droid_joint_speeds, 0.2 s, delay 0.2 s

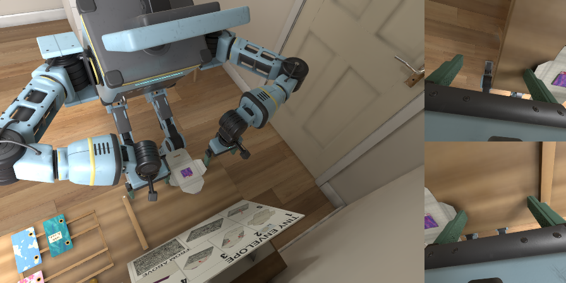R joints 139 39 -110 120 -86 75 -101, 446 -153 17, 0 0 -100, -1 -100 0, 110. L joints 130 37 -100 118 -90 82 -100, 448 131 16, 0 -1 -100, -1 -100 1, 110. Torso joints 270. Base. Camera 773 -260 839, -40 40 -83, 50 85 17

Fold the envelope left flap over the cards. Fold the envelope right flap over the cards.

[0.04, -0.07, 0.06, -0.02, 0.08, 0.05, 0.04, 0.00, 0.04, -0.07, 0.05, -0.04, 0.07, 0.05, 0.02, 0.00, 0.000, 0.000, 0.000, 0.00]
